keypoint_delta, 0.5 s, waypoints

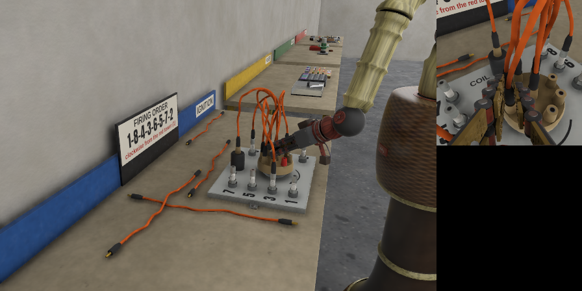R 189 441 1079, -56 54 62, 75 2 66, 13. Base. Camera 572, 0 37 93, 100 -1 0

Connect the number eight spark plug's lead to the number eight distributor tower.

R501514502509500508490499492 B500500500
